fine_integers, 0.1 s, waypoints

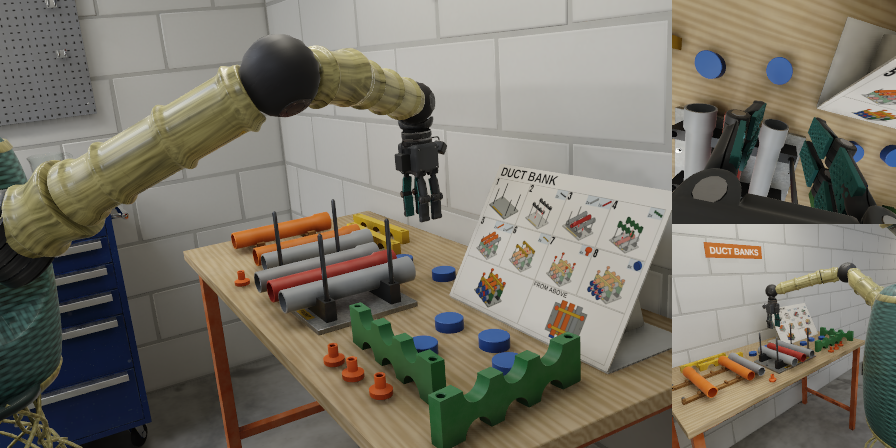R 814 -505 181, 1 0 -100, -41 -91 0, 52. Base. Camera -294 -1306 526, 70 67 -25, 67 -74 -10
81369,-50524,18068,30701,-6595,135,5235,0,0,0

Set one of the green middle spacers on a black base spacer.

81311,-50696,17995,30681,-6606,37,5235,377,-5,-325
